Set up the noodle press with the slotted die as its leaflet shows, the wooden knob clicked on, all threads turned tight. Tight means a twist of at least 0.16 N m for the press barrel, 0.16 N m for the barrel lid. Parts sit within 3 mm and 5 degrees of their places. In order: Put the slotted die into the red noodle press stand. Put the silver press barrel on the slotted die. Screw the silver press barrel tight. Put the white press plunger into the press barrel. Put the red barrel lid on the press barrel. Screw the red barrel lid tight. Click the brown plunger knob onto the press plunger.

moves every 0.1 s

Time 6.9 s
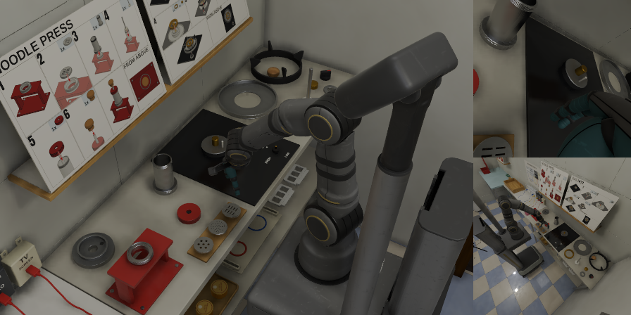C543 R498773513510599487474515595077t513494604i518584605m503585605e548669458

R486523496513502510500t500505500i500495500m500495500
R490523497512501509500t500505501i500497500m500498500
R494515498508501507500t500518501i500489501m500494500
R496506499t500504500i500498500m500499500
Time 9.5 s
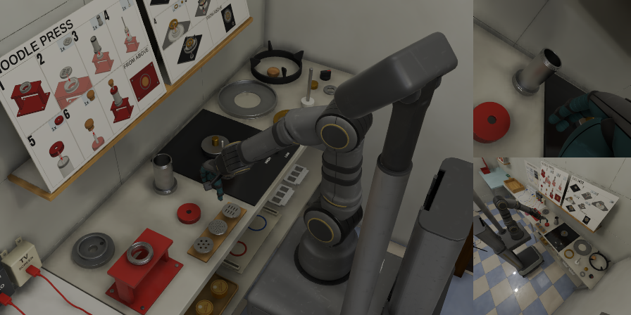C543 R486766505500600500449500586068t513499604i518579605m504580605e552668453

R494457486500478500500
R503456490499478500500
R515459496499478500500
R526465501499478500500
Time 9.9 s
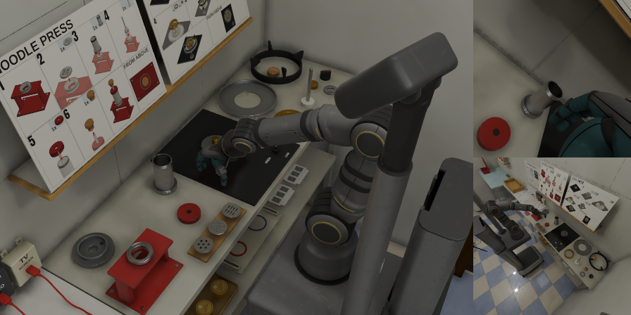C543 R487748500499600501425499566068t513499604i518579605m504580605e568669448

R535476508499478500500
R540488512500478499500
R540505515500478499500
R536519516500478499500
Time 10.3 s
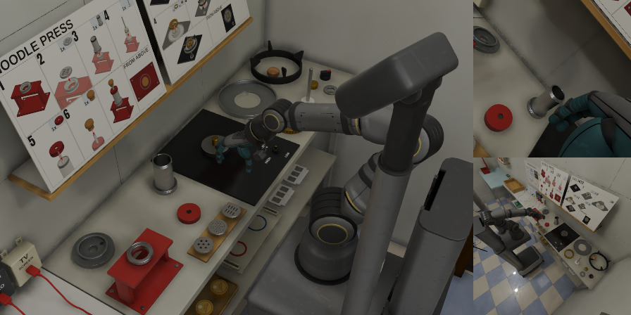C543 R502745505499600500409499542068t513499604i518579605m504580605e587676452

R528532515500479499500
R519540513500479499500
R509544509500479499500
R501546507501479499500
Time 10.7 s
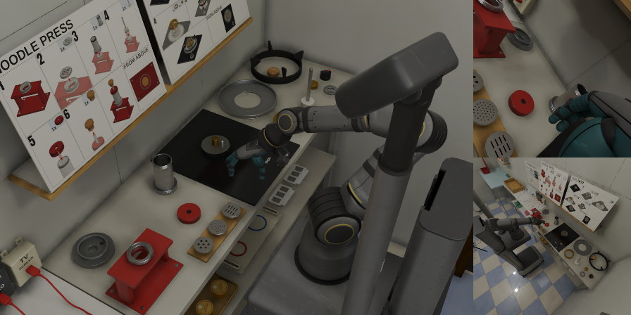C543 R508760509499600499401499516068t513499604i518579605m504580605e594682464

R493546504501479499500
R487545501501479499500
R483544499500479500500
R481543497500480500500
